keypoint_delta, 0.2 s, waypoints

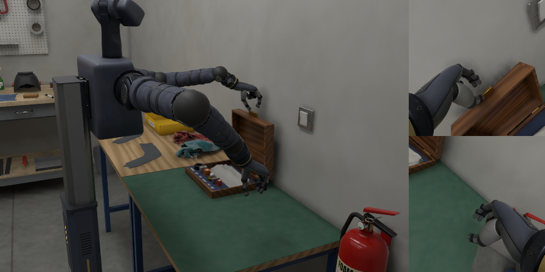R 180 599 1220, 0 100 0, 88 0 48, 40, tips 15 19 125, 24 75 125, 6 74 125, -10 41 66, -21 40 59. L 237 427 1769, 32 95 5, -93 32 -16, 26, tips 15 -26 125, 23 -67 126, 7 -67 125, -10 -40 66, -21 -39 59. Camera 1607, 0 31 95, 100 -1 0

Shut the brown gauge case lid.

R500500500496500498504500502t500500500i500500500m500500500r500500500l500500500 L492524497508497501499499500t500500500m500500500r500500500l499500500
